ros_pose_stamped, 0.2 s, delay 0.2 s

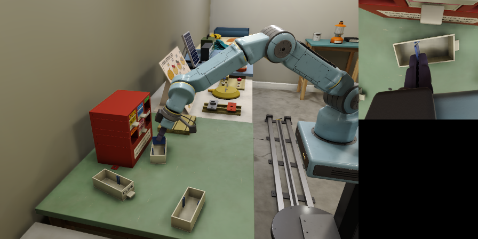R 713 310 80, 41 12 -91, 29 -96 0, 1. Base. Camera 449 1073 552, 22 -87 -45, -97 -24 -1
pose: {position: {x: 0.7134, y: 0.3099, z: 0.0798}, orientation: {x: -0.966, y: -0.142, z: -0.216, w: 0.030}}
gripper: {position: 0.0014}
base: {forward: 0.0000, left: 0.0000, turn_left: 0.000}

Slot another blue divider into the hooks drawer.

pose: {position: {x: 0.7141, y: 0.3155, z: 0.0748}, orientation: {x: -0.969, y: -0.124, z: -0.213, w: 0.025}}
gripper: {position: 0.0000}
base: {forward: 0.0000, left: 0.0001, turn_left: 0.000}
